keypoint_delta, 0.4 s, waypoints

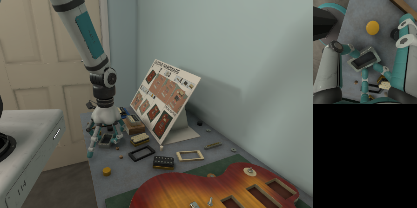R -172 414 599, 0 100 0, 100 0 1, 44, tips 0 -32 133, 106 -34 135, 17 24 133, -16 23 133, -106 -34 135. Camera 428, 2 39 92, 100 -4 0

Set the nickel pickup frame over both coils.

R499496500516501500486501500t500502499i496501503m499498499r500498499l503501502
